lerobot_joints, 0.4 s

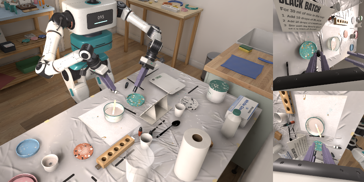R joints 41 40 -22 106 -109 99 128, 503 -206 167, 23 42 -88, -97 5 -23, 30. L joints 67 21 -65 79 -95 72 -123, 538 -28 125, 4 -56 -83, 11 -82 56, 15. Torso joints 337. Base. Camera 1276 -854 903, -54 60 -60, 70 71 8
{"right_j1.pos": 41.1, "right_j2.pos": 40.4, "right_j3.pos": -21.7, "right_j4.pos": 105.6, "right_j5.pos": -108.7, "right_j6.pos": 98.9, "right_j7.pos": 127.8, "right_grip.pos": 23, "left_j1.pos": 66.8, "left_j2.pos": 20.9, "left_j3.pos": -65.3, "left_j4.pos": 78.7, "left_j5.pos": -94.9, "left_j6.pos": 72.2, "left_j7.pos": -123.3, "left_grip.pos": 12, "t1.pos": 337.4, "forward.pos": 0.0, "left.pos": 0.0, "turn_left.pos": 0.0}

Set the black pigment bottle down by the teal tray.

{"right_j1.pos": 41.1, "right_j2.pos": 40.4, "right_j3.pos": -21.7, "right_j4.pos": 105.5, "right_j5.pos": -108.7, "right_j6.pos": 98.9, "right_j7.pos": 127.8, "right_grip.pos": 23, "left_j1.pos": 75.0, "left_j2.pos": 19.5, "left_j3.pos": -72.9, "left_j4.pos": 71.3, "left_j5.pos": -99.6, "left_j6.pos": 86.2, "left_j7.pos": -112.1, "left_grip.pos": 8, "t1.pos": 337.4, "forward.pos": 0.0, "left.pos": 0.0, "turn_left.pos": 0.0}
